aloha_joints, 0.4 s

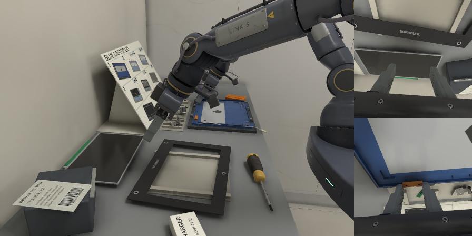R joints 27 27 -2 98 -4 18 -28, 531 -433 39, 50 -2 -87, 4 100 0, 33. L joints -9 43 13 80 -51 43 43, 643 88 119, 50 -3 -87, 5 100 -1, 60. Torso joints 435. Base. Camera 528 688 396, 8 -92 -37, -100 -9 1
[-0.157, 0.747, 0.223, 1.400, -0.894, 0.749, 0.742, 0.54, 0.473, 0.467, -0.037, 1.718, -0.066, 0.322, -0.495, 0.30, 0.435, 0.000, 0.000, 0.000]

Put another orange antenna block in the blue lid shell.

[-0.157, 0.748, 0.223, 1.400, -0.894, 0.749, 0.742, 0.54, 0.481, 0.474, -0.034, 1.728, -0.062, 0.296, -0.496, 0.22, 0.435, 0.000, 0.000, 0.000]
